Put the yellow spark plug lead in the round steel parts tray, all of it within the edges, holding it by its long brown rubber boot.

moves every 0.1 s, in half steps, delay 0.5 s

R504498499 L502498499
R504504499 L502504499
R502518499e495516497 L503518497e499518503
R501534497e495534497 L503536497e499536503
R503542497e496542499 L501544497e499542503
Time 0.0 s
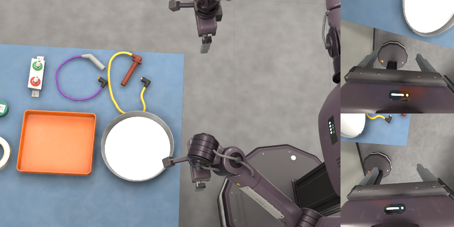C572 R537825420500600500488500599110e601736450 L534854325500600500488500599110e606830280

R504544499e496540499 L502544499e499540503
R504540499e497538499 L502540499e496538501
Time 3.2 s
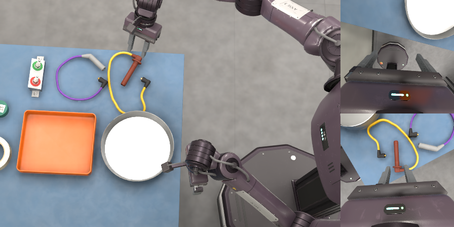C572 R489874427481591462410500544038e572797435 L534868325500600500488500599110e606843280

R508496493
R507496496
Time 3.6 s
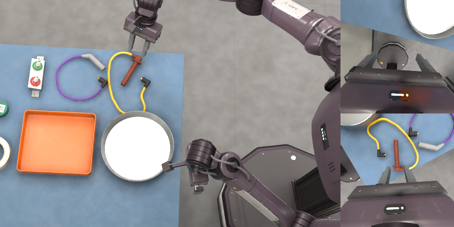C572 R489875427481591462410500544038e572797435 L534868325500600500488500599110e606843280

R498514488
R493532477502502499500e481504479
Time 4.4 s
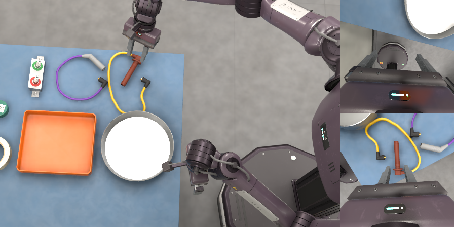C572 R487879424481591463411500545038e571798434 L534868325500600500488500599110e606843280

R501508491
hold
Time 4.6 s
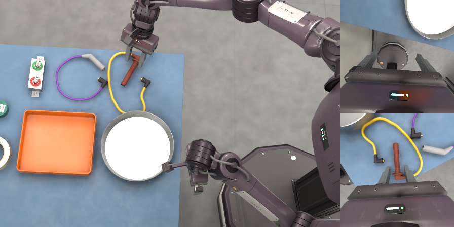C572 R485886420481591463411500546038e568800430 L534868325500600500488500599110e606843280

hold
R506496498500500500462
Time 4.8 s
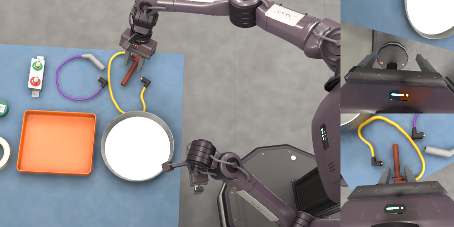C572 R485889419481591463411500546038e566801426 L534868325500600500488500599110e606843280

hold
hold
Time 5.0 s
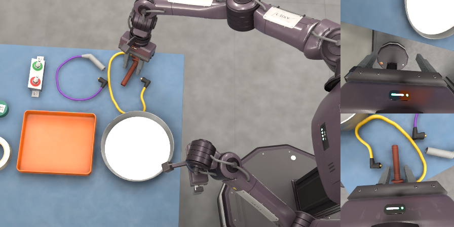C572 R484890418481591463411500546038e565801425 L534868325500600500488500599110e606843280

hold
hold
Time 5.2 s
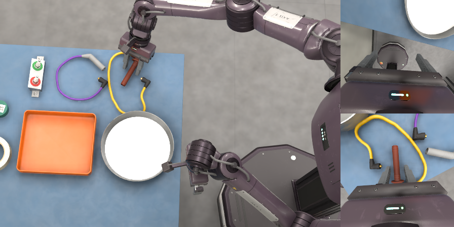C572 R484890418481591463411500546038e565802425 L534868325500600500488500599110e606843280

hold
hold
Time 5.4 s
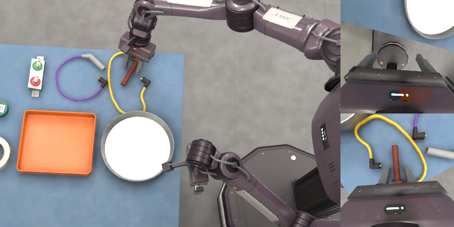C572 R484890418481591463411500546038e565802425 L534868325500600500488500599110e606843280

hold
hold
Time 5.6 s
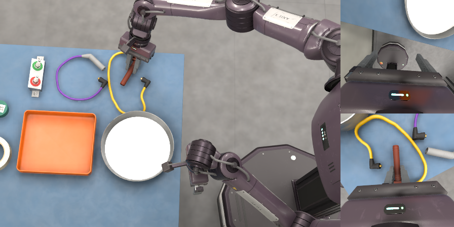C572 R484890418481591463411500546015e565801424 L534868325500600500488500599110e606843280

hold
R508496498
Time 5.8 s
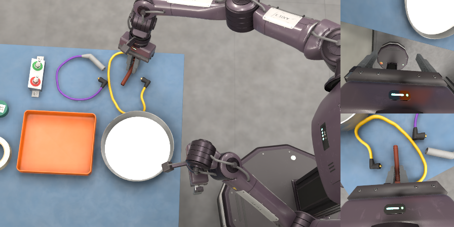C572 R484890418481591463411500546010e565801424 L534868325500600500488500599110e606843280

R510496497
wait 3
R505474494501500502500
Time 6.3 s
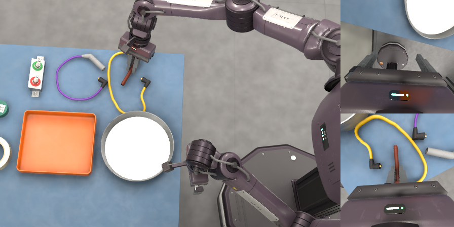C572 R484890418481591463411500546010e565801424 L534868325500600500488500599110e606843280

R504448492501500504500
R508424493499496511500
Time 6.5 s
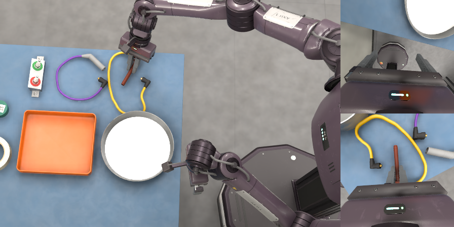C572 R484890418481591463411500546010e565802425 L534868325500600500488500599110e606843280

R510406493497492518500
R514396491496490520500
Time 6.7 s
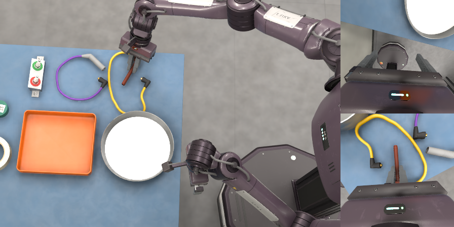C572 R485890418481591463411500546010e566802425 L534868325500600500488500599110e606843280

R515392489496488520500
R514392485498488521500
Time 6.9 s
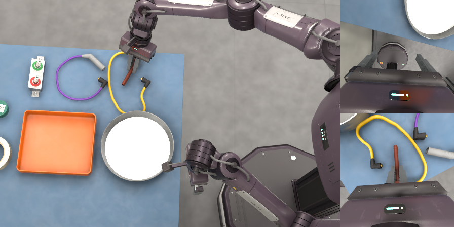C572 R484887418480591463411499546010e569801430 L534868325500600500488500599110e606843280

R514392483498488521500
R515392481498488521500
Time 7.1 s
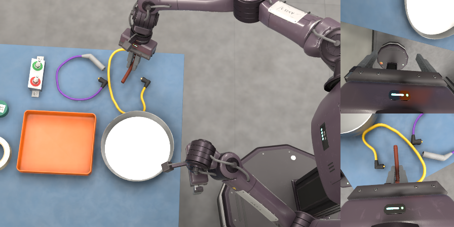C572 R485881417478590463411496545010e572800433 L534868325500600500488500599110e606843280

R516394476498488521500
R515392474499488523500
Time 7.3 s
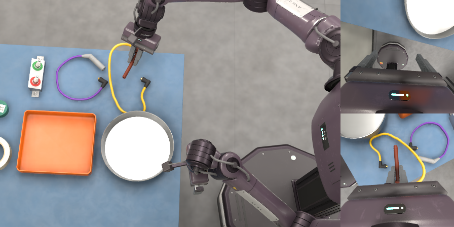C572 R486870417472588461410490542010e579798440 L534868325500600500488500599110e606843280

R514392472499488523500
R510392472500488521500
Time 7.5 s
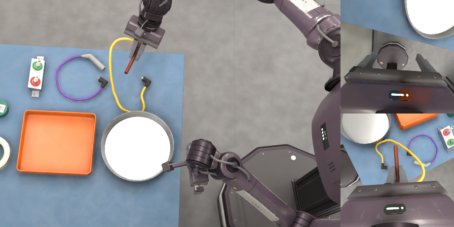C572 R487858415467585459409483538010e584794445 L534868325500600500488500599110e606843280

R508392470500490521500
R506394471501490523500
